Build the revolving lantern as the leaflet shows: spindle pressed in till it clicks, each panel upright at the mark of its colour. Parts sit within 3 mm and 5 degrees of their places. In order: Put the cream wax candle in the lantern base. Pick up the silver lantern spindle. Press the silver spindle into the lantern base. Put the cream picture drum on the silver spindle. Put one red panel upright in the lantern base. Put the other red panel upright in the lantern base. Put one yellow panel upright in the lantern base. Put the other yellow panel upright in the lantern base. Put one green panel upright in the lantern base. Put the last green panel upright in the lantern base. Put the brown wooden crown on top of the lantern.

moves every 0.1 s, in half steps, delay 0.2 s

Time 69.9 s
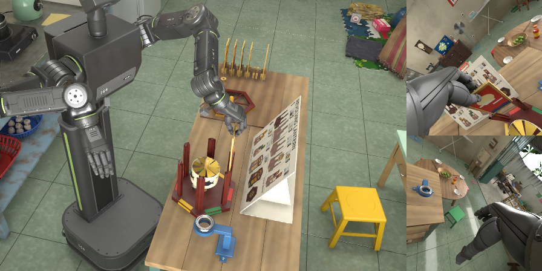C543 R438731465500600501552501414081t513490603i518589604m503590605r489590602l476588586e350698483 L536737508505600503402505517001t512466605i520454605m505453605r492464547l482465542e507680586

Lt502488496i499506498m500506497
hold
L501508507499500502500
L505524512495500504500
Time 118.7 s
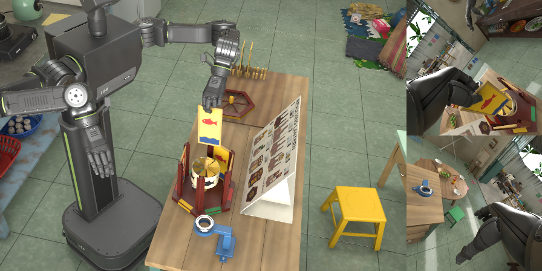C543 R438731465500600500552500414081t513490603i518589604m503590605r489590602l476588586e350698483 L515729524504600495544503590000t514468605i520454605m506456605r491464547l482465543e530710617

L446502406496530500500
L460504431496522498500
L475508457498514499500t500488496m498508496
L489510478498508499500e483494473
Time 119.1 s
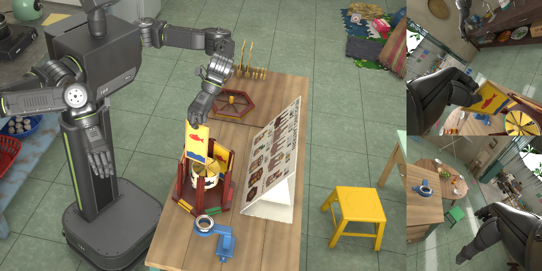C543 R438731465500600501552501414081t513490603i518589604m503590605r489590602l476588586e350698483 L503729503502600493564504577000t514468605i520454605m506456606r491464547l482465543e521706592

L495508493e492490489
Le496488498
hold
Lt500487495m500506497
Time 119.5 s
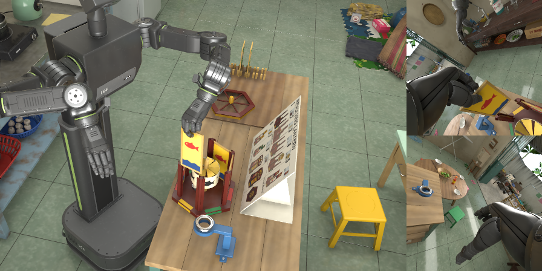C543 R438731465500600501552500414081t513490603i518589604m503590605r489590602l476588586e350698483 L501731499502600493568504574000t514468605i520454605m504456605r491464547l482465543e519705589

hold
hold
hold
hold
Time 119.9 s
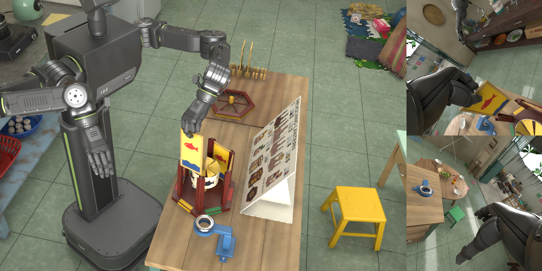C543 R438731465500600501552501414081t513490603i518589604m503590605r489590602l476588586e350698483 L501731498502600492568504574000t513468605i520454605m504456606r491464547l482465543e519705589

L501498507
hold
L501498507
hold
hold
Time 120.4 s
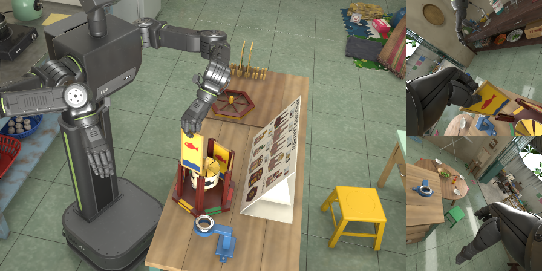C543 R438731465500600501552501414081t513490603i518589604m503590605r489590602l476588586e350698483 L501731499502600492568504574000t513468605i520454605m504456606r491464547l482465543e519705590

L500500504
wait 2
L498502508500510500500
L498508512499522497500e497506496
L497510514499526497500t499488496m500507496e497500494
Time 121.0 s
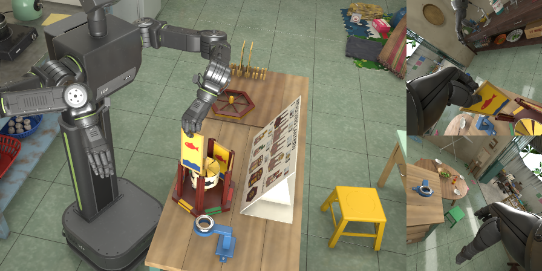C543 R438731465500600501552501414081t513490603i518589604m503590605r489590602l476588586e350698483 L501731499502600492568504573000t513468605i520454605m504456606r491464547l482465543e519705590

L498508512500520500500e496494498
L498504508500512500500
hold
hold
